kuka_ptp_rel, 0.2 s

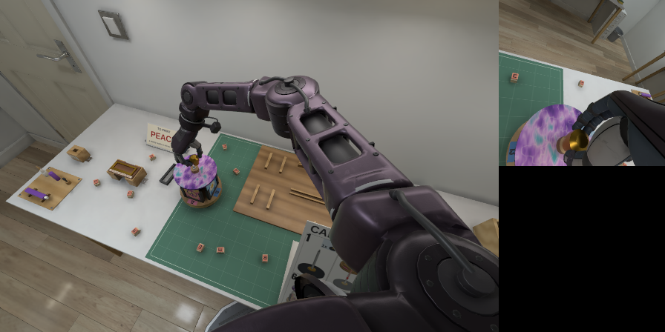R joints 81 20 -103 54 118 -62 -72, 564 -64 1014, 1 -21 -98, -12 97 -21, 22, tips 13 22 104, 20 56 105, 5 56 105, -8 36 47, -18 35 42. Torso joints 835. Base. Head -26 54. Camera 119 -33 1547, 53 -26 -81, -44 -90 0

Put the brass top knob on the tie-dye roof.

PTP_REL {A1 -1.24, A2 -1.88, A3 0.52, A4 -3.40, A5 -0.17, A6 -0.23, A7 -1.82}
GRIP(7.3)
